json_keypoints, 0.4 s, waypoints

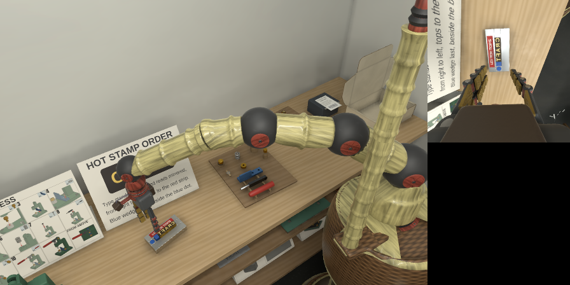R 345 745 137, 0 -1 -100, -92 -39 0, 60. Base. Camera -419 681 1113, 72 -20 -66, -34 -94 -9
{"arm": {"points": [344.7, 745.8, 257.0, 382.0, 760.6, 137.0, 308.3, 729.7, 136.9]}, "base": [0.0, 0.0, 0.000]}

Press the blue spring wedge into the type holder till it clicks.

{"done": true}
